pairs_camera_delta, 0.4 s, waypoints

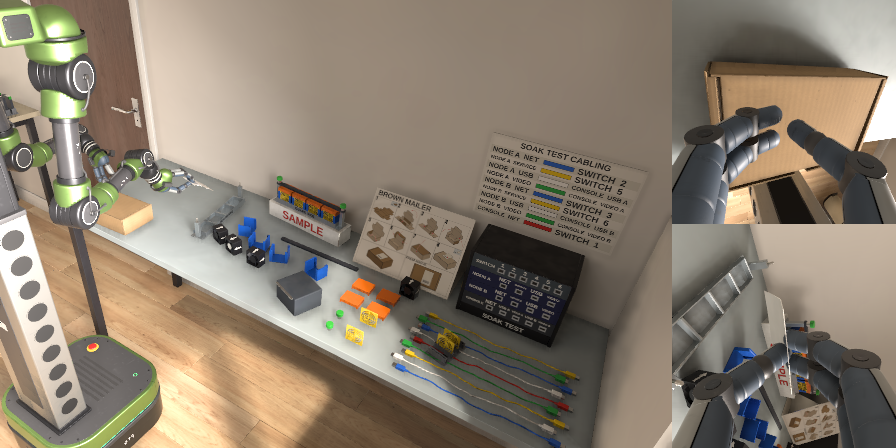R -567 -162 1883, 61 -2 79, 34 -90 -28, 0, tips 0 -4 145, 12 8 146, -12 9 147. L -934 -163 2025, 26 89 36, 85 -4 -53, 5, tips 0 12 145, 12 -10 146, -12 -10 147. Base. Camera 1143, 7 -84 -54

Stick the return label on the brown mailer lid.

R: position x=-168 y=+16 z=+17 rotation rx=+1.5 ry=-5.5 rz=-6.4 thumb thumb_x=+0 thumb_y=+12 thumb_z=-6 index index_x=+0 index_y=-12 index_z=-6 middle middle_x=+0 middle_y=-13 middle_z=-6 | L: position x=+0 y=+0 z=+0 grip=+1 thumb thumb_x=+0 thumb_y=+0 thumb_z=+0 index index_x=+0 index_y=+0 index_z=+0 middle middle_x=+0 middle_y=+0 middle_z=+0 | base forward=+0 left=+0 turn_left=+0.0
